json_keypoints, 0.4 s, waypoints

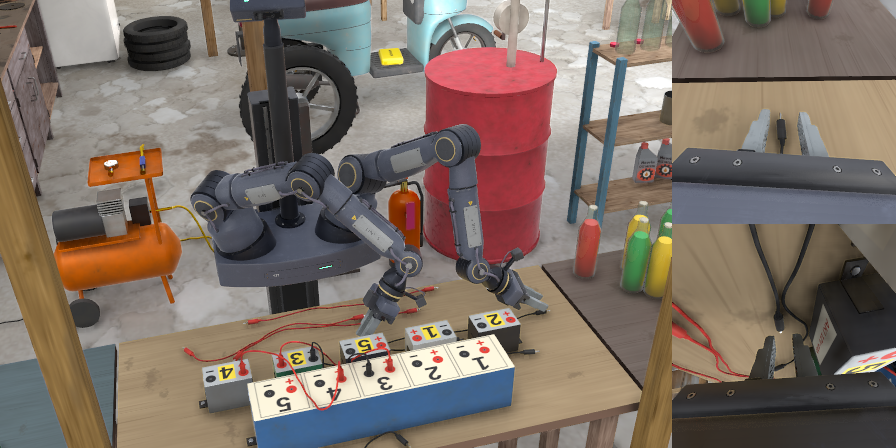R 432 99 48, 12 -57 -81, 99 1 13, 20. L 430 577 44, 11 81 -57, 99 -13 0, 33. Base. Camera 1856 -227 1282, -83 16 -53, 22 97 -5
{"right": {"points": [417.6, 168.0, 145.1, 412.1, 99.1, 45.0, 451.4, 99.6, 50.3]}, "left": {"points": [416.8, 479.3, 112.1, 456.1, 573.5, 43.6, 403.8, 580.4, 43.6]}, "base": [0.0, 0.0, 0.000]}

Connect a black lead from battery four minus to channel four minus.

{"right": {"points": [417.8, 168.0, 116.7, 409.9, 97.6, 17.8, 449.3, 97.9, 22.4]}, "left": {"points": [415.1, 477.7, 94.6, 455.0, 571.5, 26.0, 402.8, 578.9, 26.0]}, "base": [-0.1, -0.1, 0.000]}
